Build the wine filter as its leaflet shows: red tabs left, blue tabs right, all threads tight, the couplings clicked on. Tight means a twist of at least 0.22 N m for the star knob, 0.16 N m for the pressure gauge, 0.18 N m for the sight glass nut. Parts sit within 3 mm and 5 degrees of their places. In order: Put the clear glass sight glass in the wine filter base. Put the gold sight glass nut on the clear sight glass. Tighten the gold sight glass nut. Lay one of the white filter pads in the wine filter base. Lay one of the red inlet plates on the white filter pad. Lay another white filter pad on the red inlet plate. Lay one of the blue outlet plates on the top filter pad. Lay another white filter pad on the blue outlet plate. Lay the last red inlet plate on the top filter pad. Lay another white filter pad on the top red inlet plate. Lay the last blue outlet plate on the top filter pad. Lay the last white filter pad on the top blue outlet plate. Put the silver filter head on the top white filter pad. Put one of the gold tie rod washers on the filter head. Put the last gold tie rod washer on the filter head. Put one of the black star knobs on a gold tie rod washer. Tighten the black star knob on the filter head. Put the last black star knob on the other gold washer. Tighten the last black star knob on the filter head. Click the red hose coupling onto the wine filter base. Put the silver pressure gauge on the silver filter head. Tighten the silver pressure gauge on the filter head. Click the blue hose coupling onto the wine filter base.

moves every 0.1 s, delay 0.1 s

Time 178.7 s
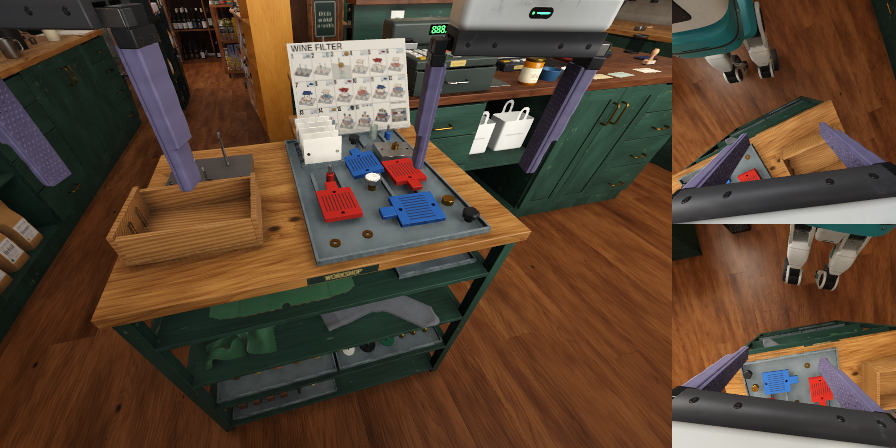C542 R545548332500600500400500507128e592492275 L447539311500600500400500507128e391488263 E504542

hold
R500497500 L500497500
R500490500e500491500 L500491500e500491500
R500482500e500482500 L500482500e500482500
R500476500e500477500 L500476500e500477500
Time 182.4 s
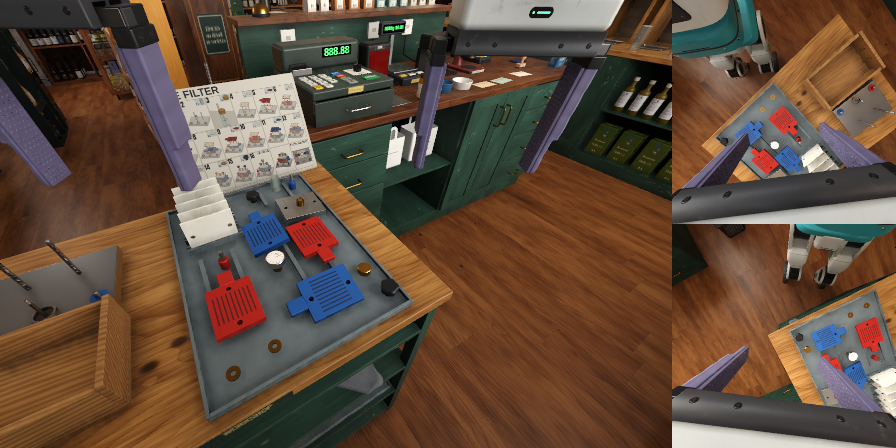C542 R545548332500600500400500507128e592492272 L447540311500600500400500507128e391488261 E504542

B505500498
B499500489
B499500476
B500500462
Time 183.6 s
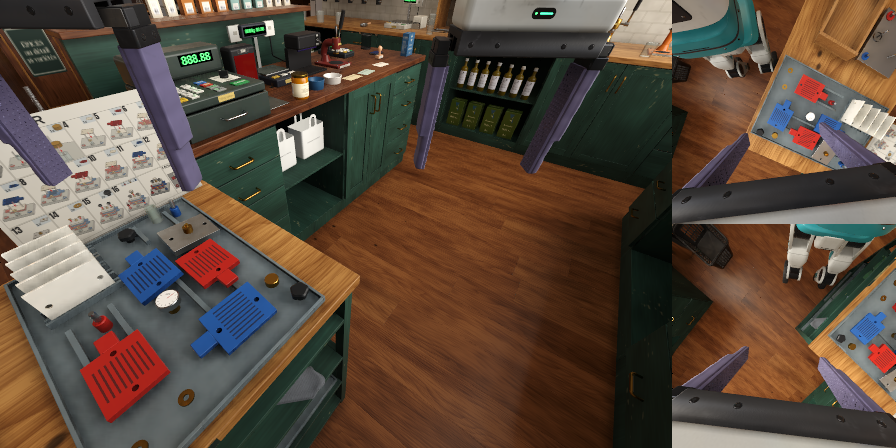C542 R545548332500600500400500507128e591492277 L448539311500600500400500507128e390487261 E504542

B500500448
B500500459
R499500500 B500500473
R498500500 B500500487
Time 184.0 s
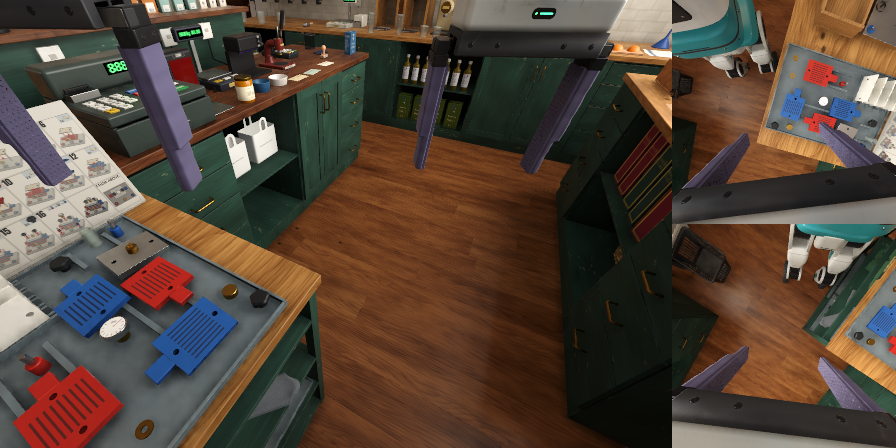C542 R545548332500600500400500507128e592492275 L448539311500600500400500507128e391487262 E504542

L498500500
hold
hold
hold
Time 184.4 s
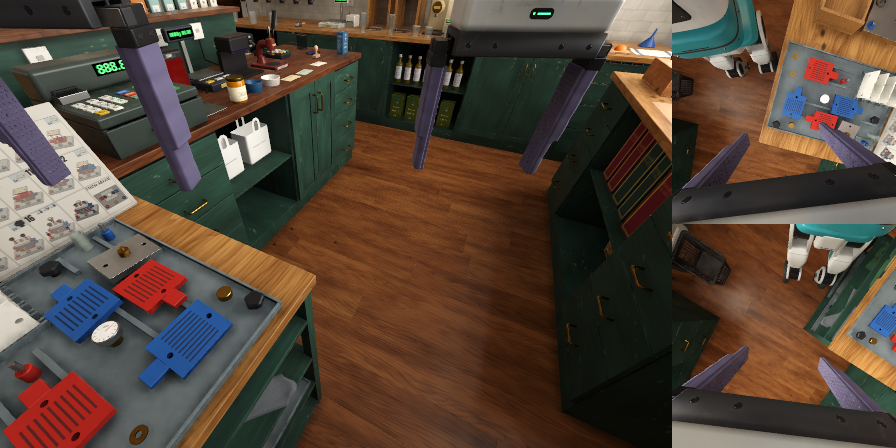C542 R545548332500600500400500507128e593492275 L447539311500600500400500507128e391488263 E504542

hold
E511500
E537499
E571499
E603498
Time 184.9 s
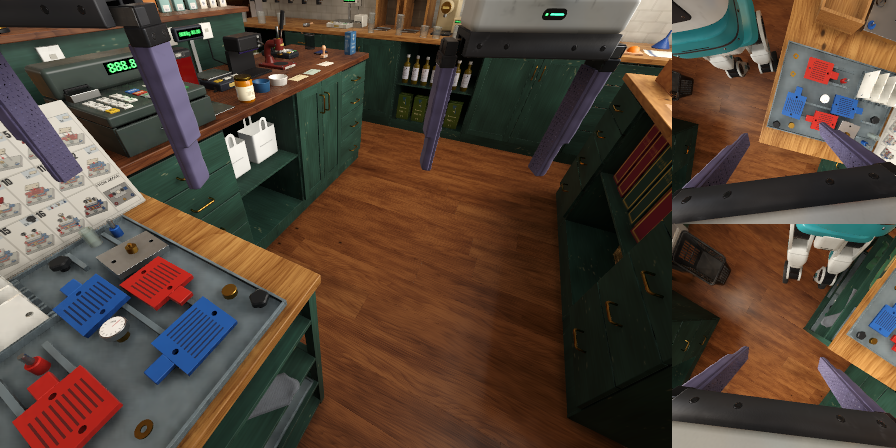C542 R550548329500600500401500512128e595492270 L451539313500600500401500512128e393488269 E507542

E624498
E630498
E620498
E595498
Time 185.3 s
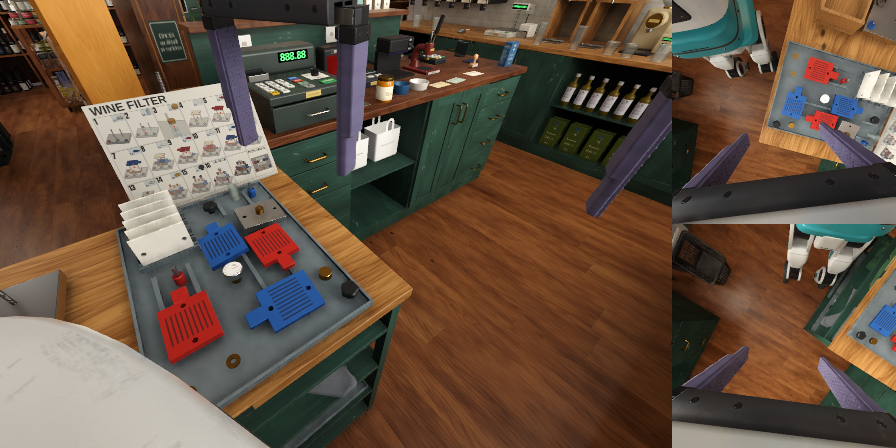C542 R590548295500600500418500557128e602492222 L495540326500600500418500557128e423488314 E534542

E560499
hold
hold
hold
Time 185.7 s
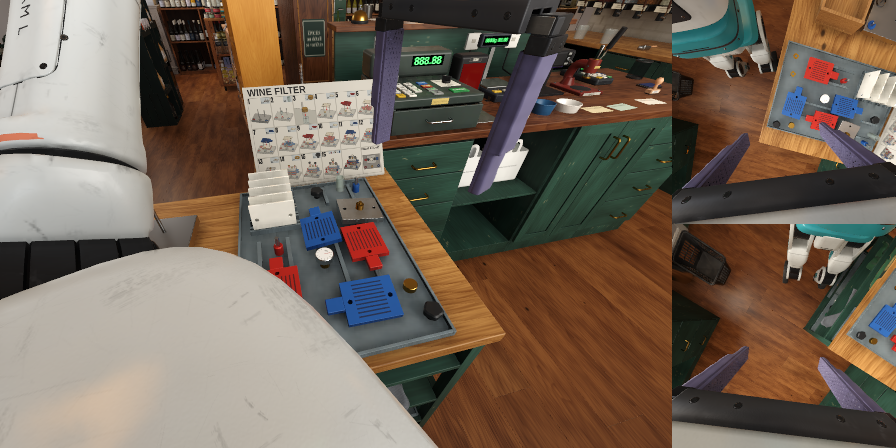C541 R606548263500600500441500580128e594492189 L527540323500600500440500580128e454488335 E553541

hold
hold
hold
R503495484 L497510515502509500460
R506489467 L494520531503519500460
